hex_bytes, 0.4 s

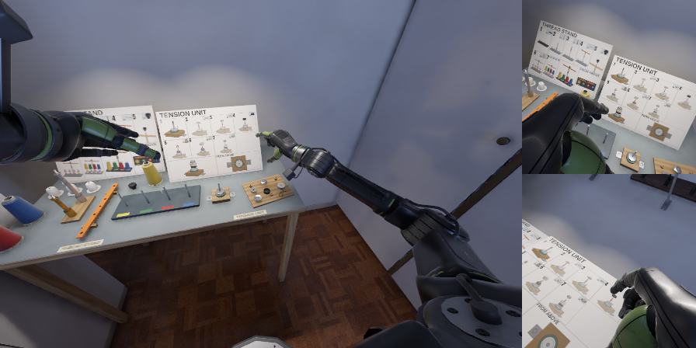R 11 333 560, -55 60 58, -41 -80 44, 61, tips 15 -5 124, 15 98 125, 6 44 74, -10 40 67, -22 39 60. L -236 172 302, 52 67 54, 74 -4 -67, 96, tips 15 12 123, 21 -106 124, 4 -106 125, -13 -107 122, -28 -104 102. Camera 522, 0 63 77, 100 0 0

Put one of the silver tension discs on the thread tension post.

8DF63B76BA907FC804AE58098B67348077217298008008008008008008008008008008057FC800800800000800800800800800800800800800800800800800800800
